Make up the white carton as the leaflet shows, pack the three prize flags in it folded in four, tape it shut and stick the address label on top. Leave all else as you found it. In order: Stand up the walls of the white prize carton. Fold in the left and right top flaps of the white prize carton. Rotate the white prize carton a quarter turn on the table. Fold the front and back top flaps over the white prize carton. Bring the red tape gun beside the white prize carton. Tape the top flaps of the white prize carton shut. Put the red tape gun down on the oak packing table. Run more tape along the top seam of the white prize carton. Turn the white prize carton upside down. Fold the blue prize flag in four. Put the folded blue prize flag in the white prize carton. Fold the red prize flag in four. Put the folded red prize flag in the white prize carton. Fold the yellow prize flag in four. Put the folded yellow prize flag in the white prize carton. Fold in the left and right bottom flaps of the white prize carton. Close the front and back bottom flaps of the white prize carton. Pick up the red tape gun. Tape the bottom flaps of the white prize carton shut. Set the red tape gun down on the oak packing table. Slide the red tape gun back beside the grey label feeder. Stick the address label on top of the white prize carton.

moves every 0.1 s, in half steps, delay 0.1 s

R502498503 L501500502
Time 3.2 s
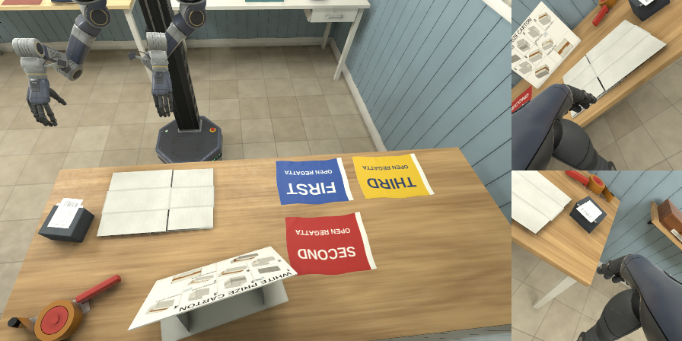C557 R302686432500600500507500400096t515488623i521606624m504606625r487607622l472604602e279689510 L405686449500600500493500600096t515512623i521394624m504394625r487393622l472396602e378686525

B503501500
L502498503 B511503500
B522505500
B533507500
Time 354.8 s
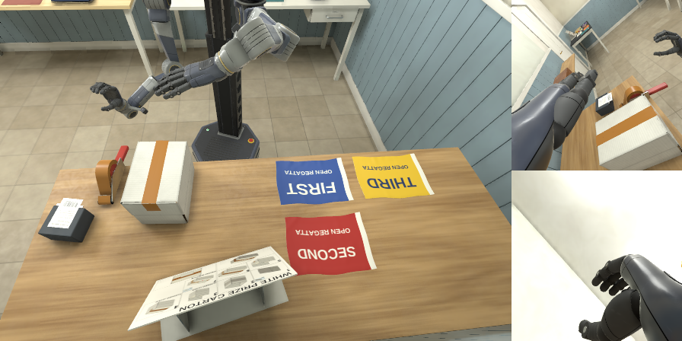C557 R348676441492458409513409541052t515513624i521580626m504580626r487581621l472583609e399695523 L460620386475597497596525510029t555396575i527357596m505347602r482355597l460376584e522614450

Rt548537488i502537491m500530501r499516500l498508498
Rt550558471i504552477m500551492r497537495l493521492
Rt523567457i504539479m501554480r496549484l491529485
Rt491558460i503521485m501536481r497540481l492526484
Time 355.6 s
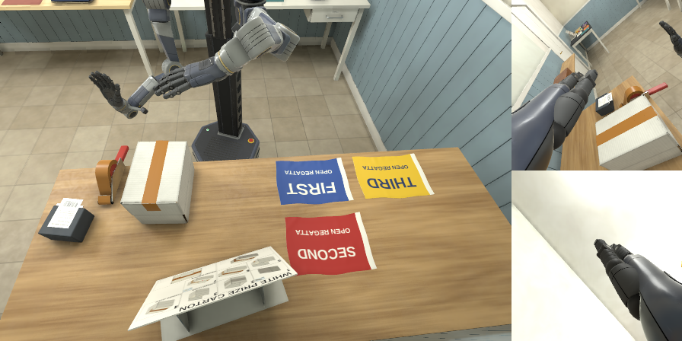C557 R348676441492458409513409541029t557603574i527643598m504650605r483641601l461622587e399695523 L460620386475597497596525510029t555396575i527357596m505347602r482355597l460376584e522614450

R501498502502498499500
R504498499504492499500
R509496498506486501500
R510494497507482500500
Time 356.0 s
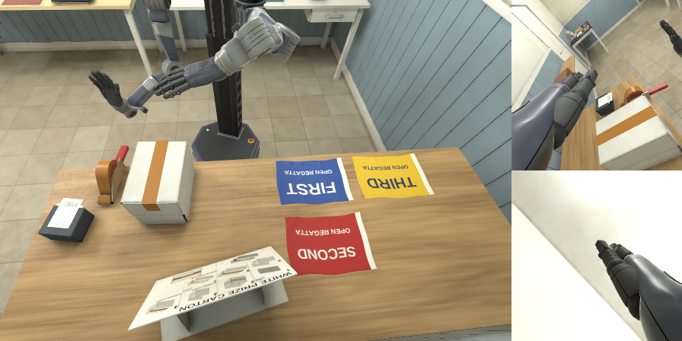C557 R349676441496460408511409539030t556604575i527643597m504654602r482645598l460623585e399695523 L460620386475597497596525510029t555396575i527357596m505347602r482355597l460376584e522614450

R514494495512476499500
R518494494514472499500
R521494494518468497500
R521494494522466496500
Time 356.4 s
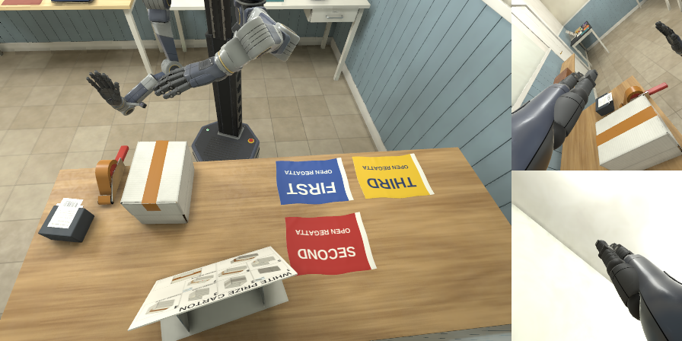C557 R353675439514469406503405531030t556604575i527643597m504654602r482645598l460623585e397696524 L460620386475597497596525510029t555396575i527357596m505347602r482355597l460376584e522614450

R525496493526464495500
R526498495530462493500e489504518
R528498497533462490500e487506520
R529500498537464486500e492504519
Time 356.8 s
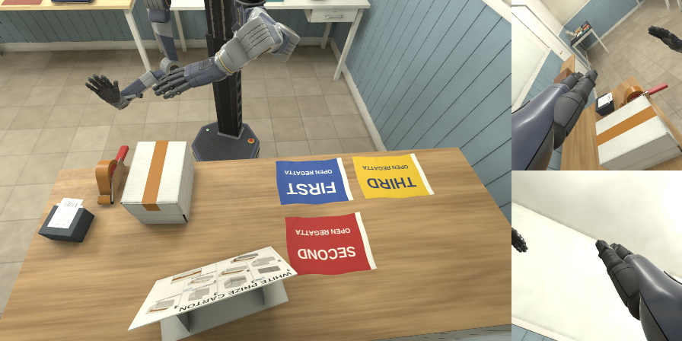C557 R360675437539488409492401509030t556604575i527643597m504654602r482645597l460623585e396697527 L460620386475597497596525510029t555396575i527357596m505347602r482355597l460376584e522614450

R530500497542466486500e492504519
R529500498543468484500e491504517
R527502499544472482500e492504519
R526502501544476479500e495504519
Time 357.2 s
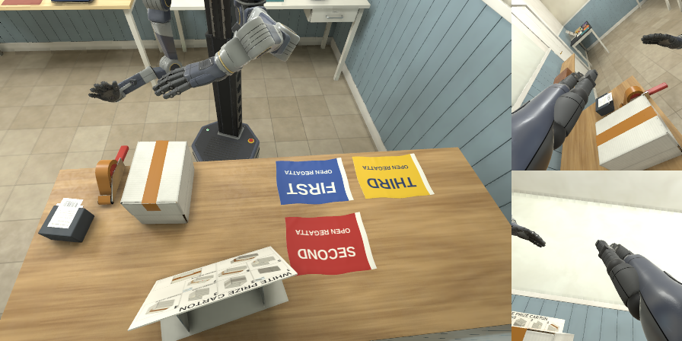C557 R367677436562510422482405474030t556604575i527643597m504654602r482645597l460623585e394698532 L460620386475597497596525510029t555396575i527357596m505347602r482355597l460376584e522614450

R524500502545480476500e496504521
R523498500546486475500e496504521
R521496501545490473500e499502521
R520494503542494473500e499502521
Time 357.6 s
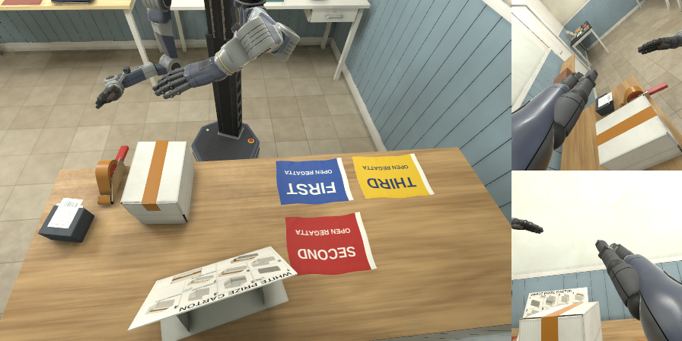C557 R373677436575522437472425440030t556604575i527643597m504654602r482645597l460623585e393699537 L460620386475597497596525510029t555396575i527357596m505347602r482355597l460376584e522614450

R517492502539498472500e500502520
R516488501535502471500e502502519
R514484502531504471500e502502519
R512482503527506472500e501502517
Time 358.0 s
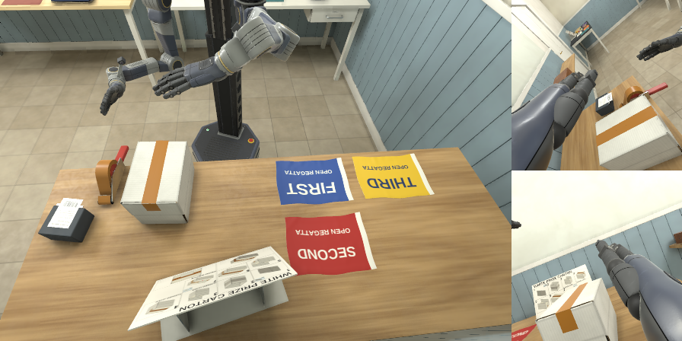C557 R377676436580523445459453422030t556604575i527643597m504654602r482645597l460623585e393699542 L460620386475597497596525510029t555396575i527357596m505347602r482355597l460376584e522614450

R510480503524508472500e502502516
R510478503519510473500e504500515
R508476504515510473500e504500515
R508476504513510475500
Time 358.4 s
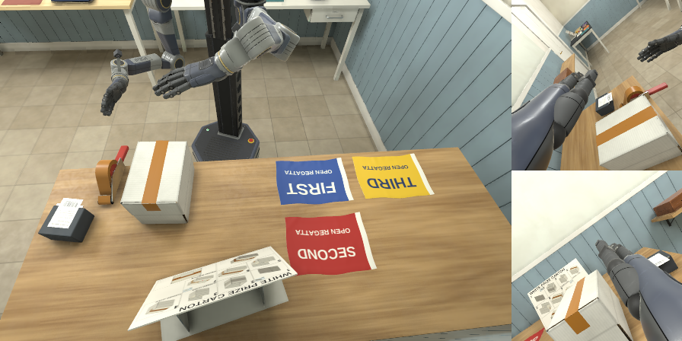C557 R380671436580515443446477419030t556604575i527643597m504654602r482645597l460623585e394699546 L460620386475597497596525510029t555396575i527357596m505347602r482355597l460376584e522614450

R506476505510508477500
R506476505507508480500
R504480505507508482500
R502482506503506485500
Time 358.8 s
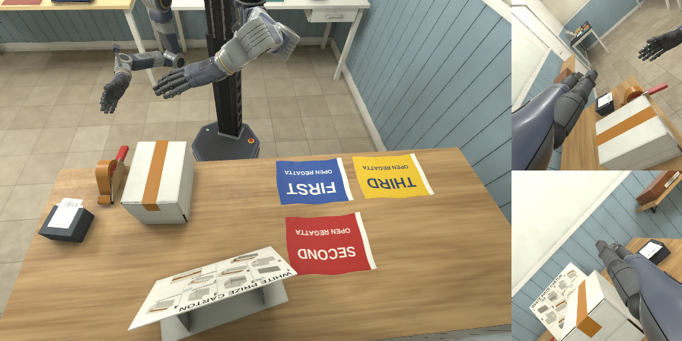C557 R381665437578506438438493422030t556604575i527643597m504654602r482645597l460623585e395700549 L460620386475597497596525510029t555396575i527357596m505347602r482355597l460376584e522614450

R501484504502504489500
R502488503501502492500
R502492503501502494500
hold
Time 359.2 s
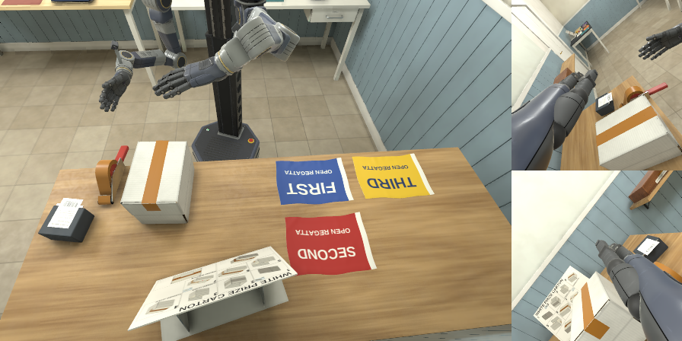C557 R381662437576501436436499424030t556604575i527643597m504654602r482645597l460623585e395699550 L460620386475597497596525510029t555396575i527357596m505347602r482355597l460376584e522614450

hold
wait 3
R497500502
hold
R498498504
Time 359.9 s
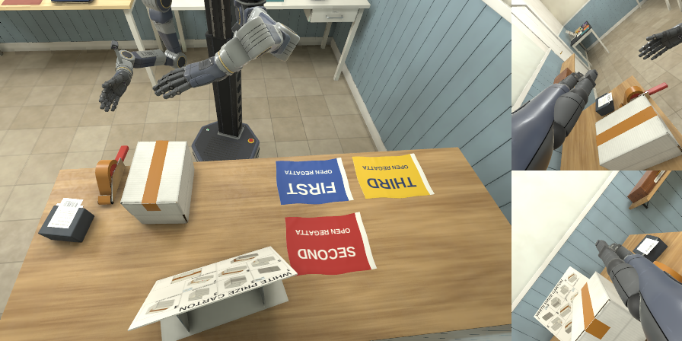C557 R381662437576500435435500424030t556604575i527643597m504654602r482645597l460623585e395699550 L460620386475597497596525510029t555396575i527357596m505347602r482355597l460376584e522614450

hold
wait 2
L496498505
L489498506
L480498507500502503500
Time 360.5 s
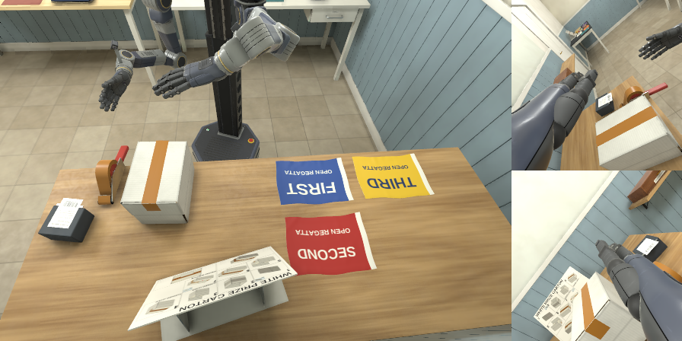C557 R381662437576500435435500424030t556604575i527643597m504654602r482645597l460623585e395699550 L459620386475597497596525510029t555396575i527357596m505347602r482355597l460376584e522614450

L472496509499504506500e483512491
L464494512500504507500e479516489
L455494517502504509500e476522488
L446492518502506509500e469522489
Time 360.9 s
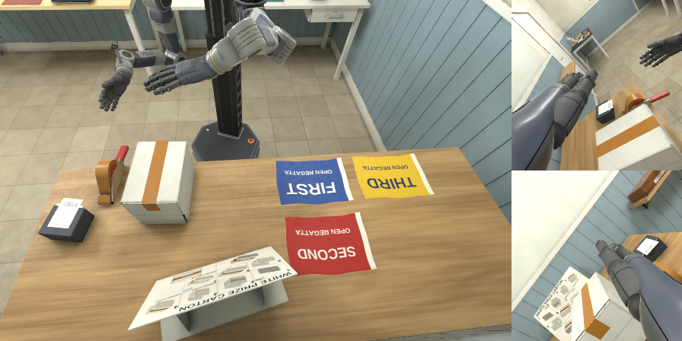C557 R381662437576500435435500424030t556604575i527643597m504654602r482645597l460623585e395699550 L452619388471596498595529508029t555396575i527357596m505347602r482355597l460376584e520616448

L441490522501506512500e463526485
L437488526501506514500e463534488
L432484527502504516500e457534487
L432480529503504518500e453536491
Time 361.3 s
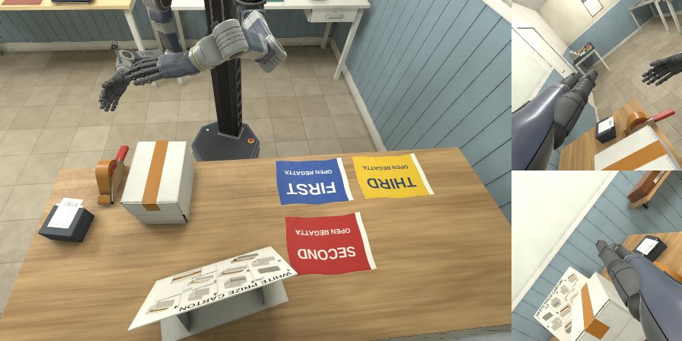C557 R381662437576500435435500424030t556604575i527643597m504654602r482645597l460623585e396699550 L438617393462592500592538504029t555396575i527357596m505347602r482355597l460376584e513622446

L433480531505504519500e448538492
L434478533506504521500e441542495
L435476534508502524500e443544498
L439474532509500526500e440546503
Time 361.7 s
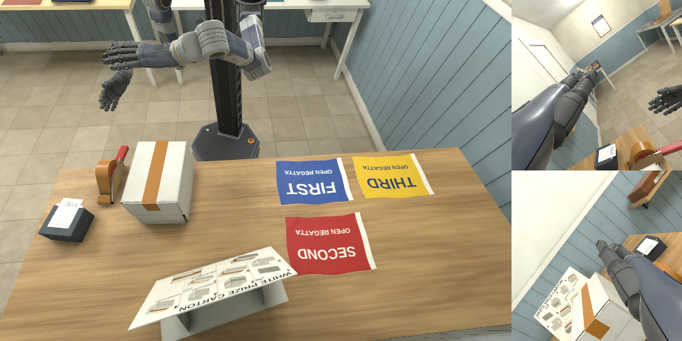C557 R381662437576500435435500424030t556604575i527643597m504654602r482645597l460623585e396699550 L423612399448585506585552504029t555396575i527357596m505347602r482355597l460376584e502631444

L446474528512496526500e435548507
L454476525515494526500e433550514
L462478519519492528500e432550519
L471484515522490529500e433550524
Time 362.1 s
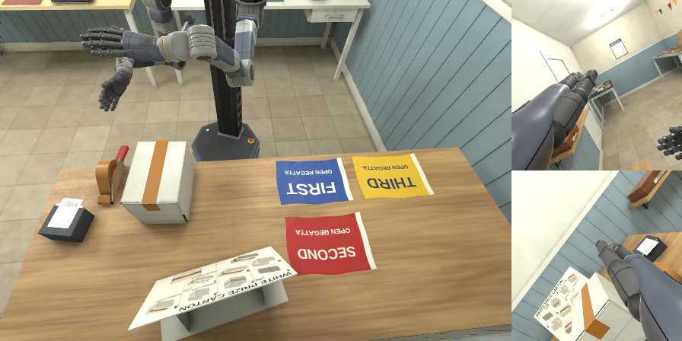C557 R381662437576500435435500424030t556604575i527643597m504654602r482645597l460623585e395699550 L411606405432572512573567513029t555396575i527357596m505347602r482355597l460376584e488642446

L479494506526488528500e433552531
L488502497529486528500e435550537
L495504494529484525500e439544542
L509498496525484526500e442536542
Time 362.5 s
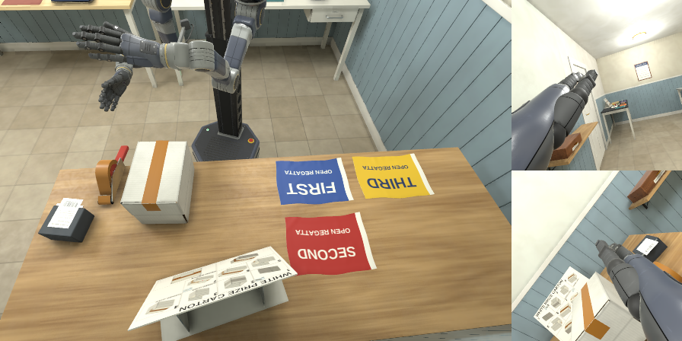C557 R381662437576500435435500424030t556604575i527643597m504654602r482645597l460623585e395700550 L406605405416552518555576535029t555396575i527357596m504347602r482355597l460376584e473654453

L523484500517486529500e442524539
L535468506510488530500e444510535
L546460510505488529500e446496531
L553466510502488529500e447492533
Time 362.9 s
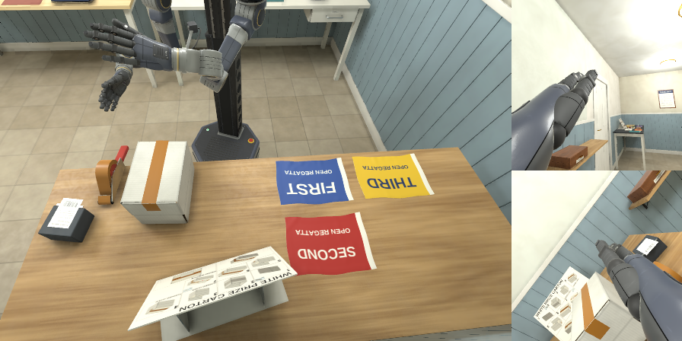C557 R381662437576500435435500424030t556604575i527643597m504654602r482645597l460623585e395700550 L411599405405530513532581549029t555396575i527357596m504347602r482355597l460376584e460660462

L555480506503488528500e448492534
L552494503509486526500e448490537
L547506499514486525500e449486539
L540518497517486522500e450480540
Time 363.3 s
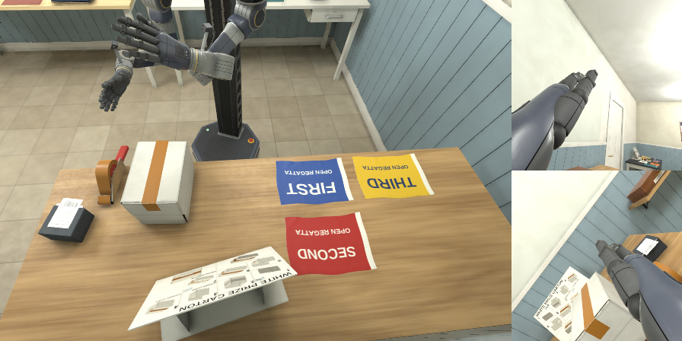C557 R381662437576500435435500424030t556604575i527643597m504654602r482645597l460623585e395699550 L423596405400509504509582556029t555396575i527357596m504347602r482355597l460376584e448658470

L530528497522486519500e452478542
L520540497525488516500e454474542
L513554497525492513500e457472543
L508564501528494511500e462472542
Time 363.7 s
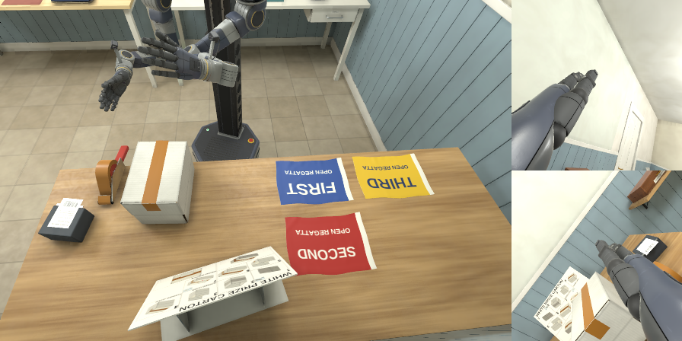C557 R381662437576500435435500424030t556604575i527643597m504654602r482645597l460623585e395699550 L428603403400494494491571570029t555396575i527357596m504347602r482355597l460376584e437654481

L502572506532494509500e466474544
L497578512532496506500e468478547
L492580519531498504500e474478542
L487582523532498503500e477478543
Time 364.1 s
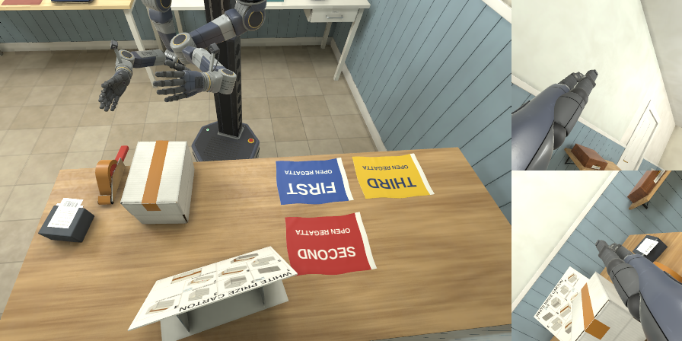C557 R381662437576500435435500424030t556604575i527643597m504654602r482645597l460623585e395699550 L428620405401490488484551584029t555396575i527357596m504347602r482355597l460376584e429648491

L485584527533500500500e480480540
L484582532530502500500e484482538
L482576536529502498500e488484534
L482572539528504497500e488486534
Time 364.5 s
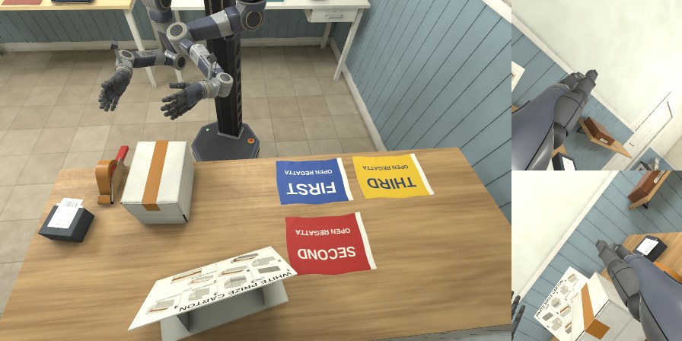C557 R381662437576500435435500424030t556604575i527643597m504654602r482645597l460623585e395699550 L424639411401492485484529594029t555396575i527357596m504347602r482355597l460376584e424643501

L483566541525504496500e492486529
L485558539522504496500e493490528
L488552537520504497500e494488522
L491544534516504498500e497490515
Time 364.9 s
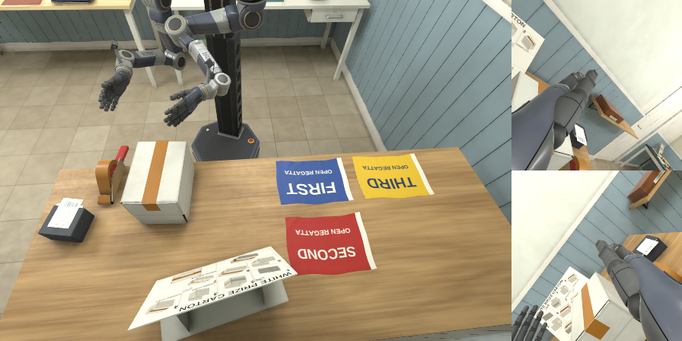C557 R381662437576500435435500424030t556604575i527643597m504654602r482645597l460623585e395699550 L420653419401497487487511599029t555396575i527357596m504347602r482355597l460376584e422640509

L492534529513504497500e498496514
L494528525510504497500e498498511
L496518518508502497500e499496508
L498510511504502499500e500498503
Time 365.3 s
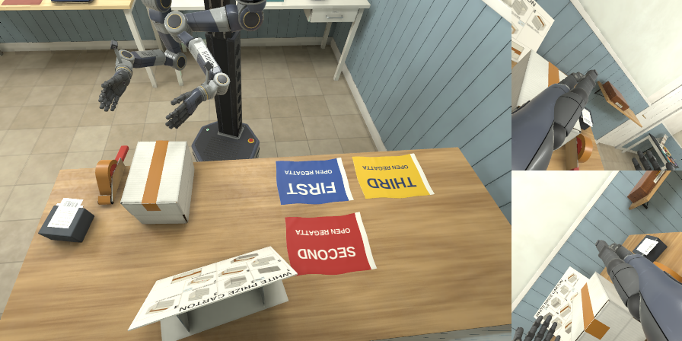C557 R381662437576500435435500424030t556604575i527643597m504654602r482645597l460623585e395700550 L418661426401500489489501599029t555396575i527357596m504347602r482355597l460376584e421638513

hold
hold
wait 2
L504500502
L506500501
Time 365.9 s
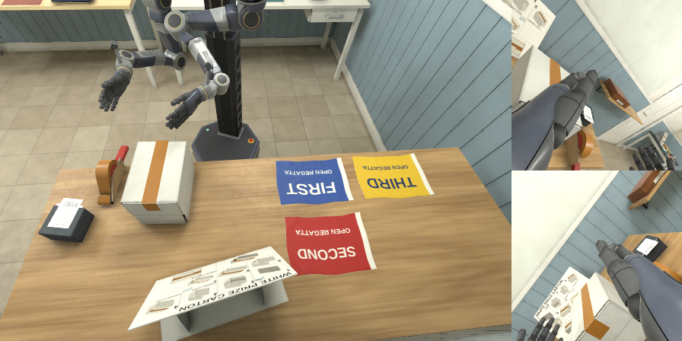C557 R381662437576500435435500424030t556604575i527643597m504654602r482645597l460623585e395700550 L418662426401500490490500599029t555396575i527357596m504347602r482355597l460376584e421638513

hold
L503498500
hold
hold
B502499503
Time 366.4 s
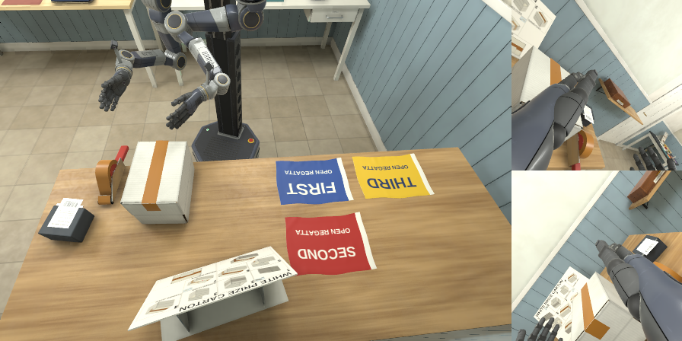C557 R381662437576500435435500424030t556604575i527643597m504654602r482645597l460623585e395700550 L418662426401500490490500599029t555396575i527357596m504347602r482355597l460376584e421638513

B510493513
B521485528
B533478544
B542473555
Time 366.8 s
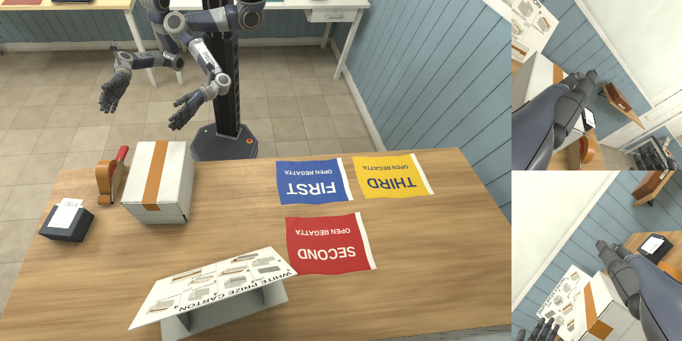C557 R383661432579500439439499421030t556604575i527643597m504654602r482645597l460623585e391700544 L421661422401499486486500599029t555396575i527357596m504347602r482355597l460376584e419638508

B547470561
B547470562
B544472559
B537476550
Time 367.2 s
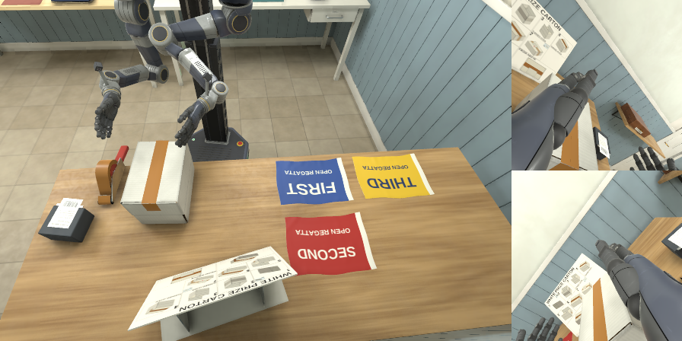C557 R387663404589500454454500411030t556604575i527643597m504654602r482645597l460623585e377700517 L426662401405500468468500595029t555396575i527357596m504347602r482355597l460376584e410638487

B527482537
B515490521
hold
hold
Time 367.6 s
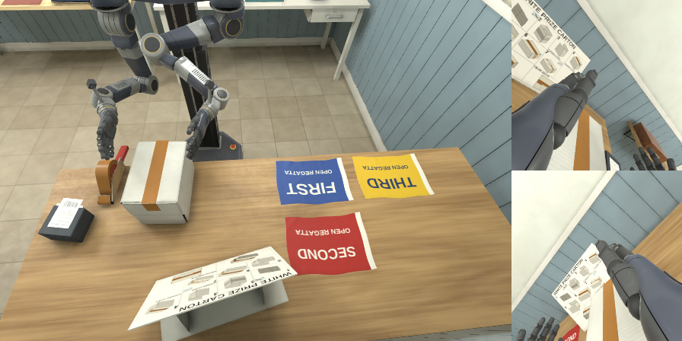C557 R394663387594500465465500406030t556604575i527643597m504654602r482645597l460623585e370699499 L433662389410500457457500590029t555396575i527357596m504347602r482355597l460376584e407638472

hold
hold
hold
hold
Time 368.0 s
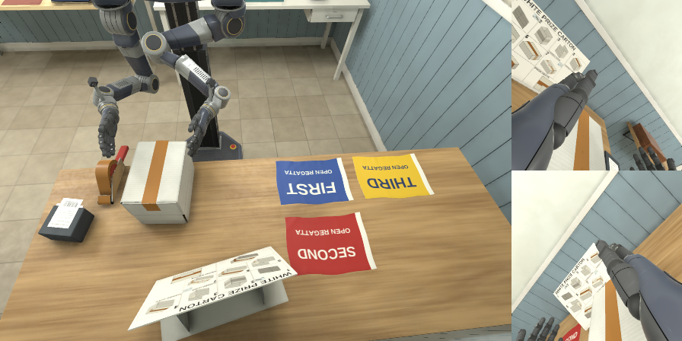C557 R395662389594500465465500406030t556604575i527643597m504654602r482645597l460623585e370699499 L434662391410500457457500590029t555396575i527357596m504347602r482355597l460376584e407638473

hold
hold
hold
Le499532518
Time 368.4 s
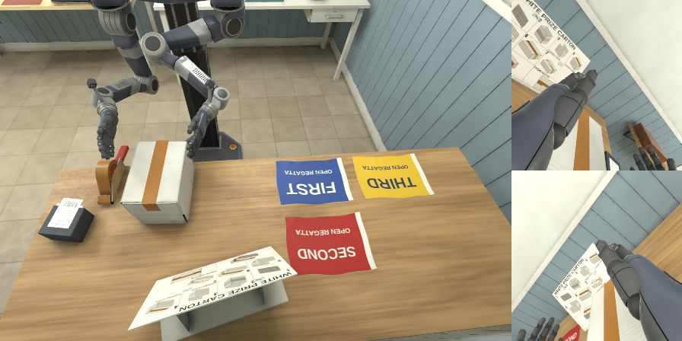C557 R394662388594500465465500406030t556604575i527643597m504654602r482645597l460623585e370700499 L433662390410500457457500590029t555396575i527357596m504347602r482355597l460376584e407638473

Le500566540
Le508582550
R501498502 L501498502e515582549
Le522580549
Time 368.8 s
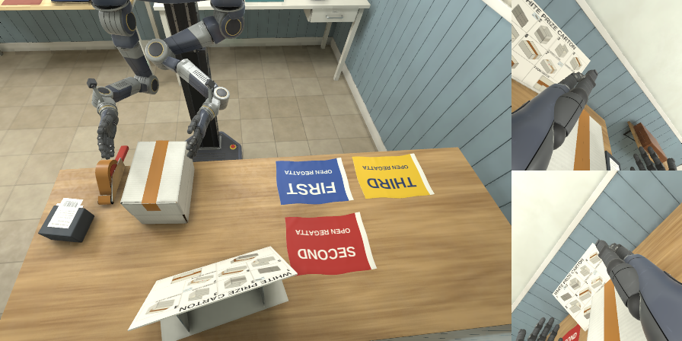C557 R394662388594500465465500406030t556604575i527643597m504654602r482645597l460623585e370700499 L433662390410500457457500590029t555396575i527357596m504347602r482355597l460376584e407650480

Le531580547
Le538578546
Le546574543
Le553572540
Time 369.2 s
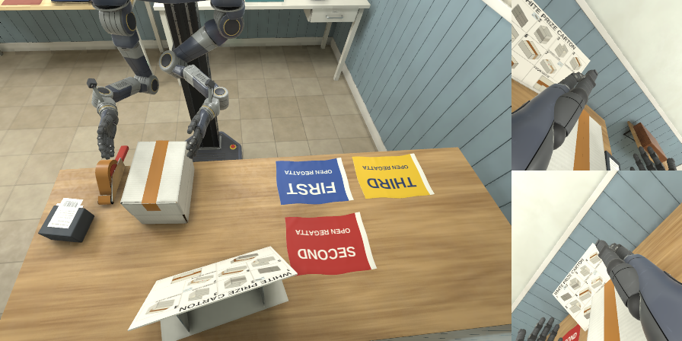C557 R394662388594500465465500406030t556604575i527643597m504654602r482645597l460623585e370700499 L433662390410500457457500590029t555396575i527357596m504347602r482355597l460376584e414668490

Le559568538
Le567562535
Le571558531
Le576554527
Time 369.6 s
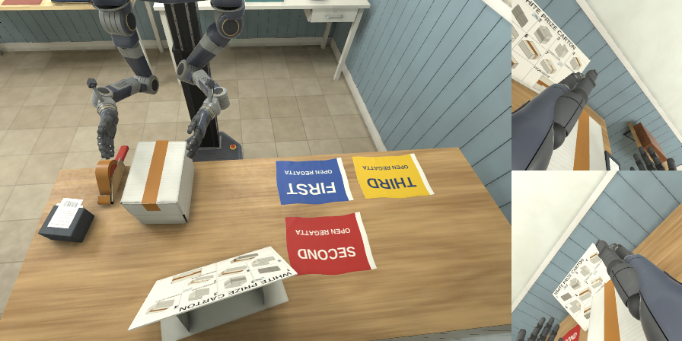C557 R394662388594500465465500406030t556604575i527643597m504654602r482645597l460623585e370699499 L433662390410500457457500590029t555396575i527357596m504347602r482355597l460376584e428683499

Le580548522
L500498503e585540518
Le584534514
Le580526509
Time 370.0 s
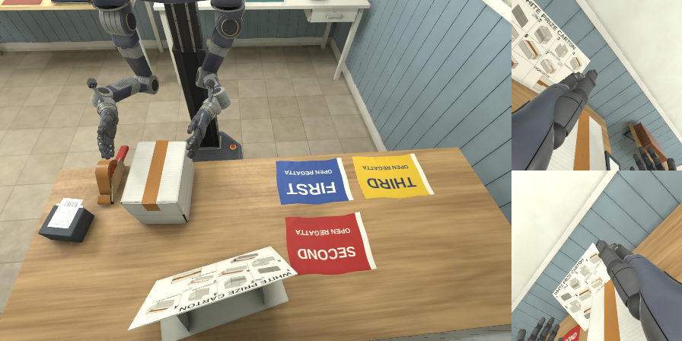C557 R394662388594500465465500406030t556604575i527643597m504654602r482645597l460623585e370700499 L433662390410500457457500590029t555396575i527357596m504347602r482355597l460376584e446694504

Le575520506
Le564514501
Le550508500
Le537504499
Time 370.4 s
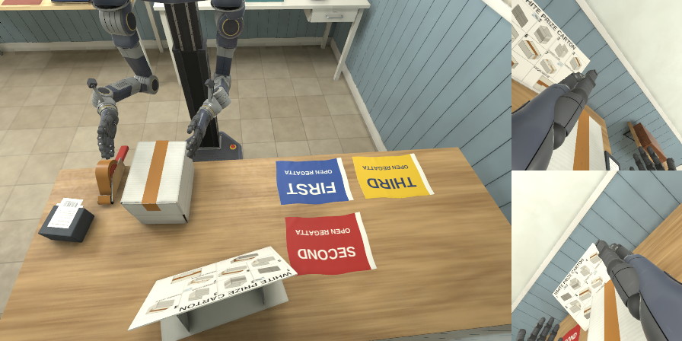C557 R394662388594500465465500406030t556604575i527643597m504654602r482645597l460623585e370700499 L433662390410500457457500590029t555396575i527357596m504347602r482355597l460376584e462699505

L500500503e527502499
Le520502500
hold
hold
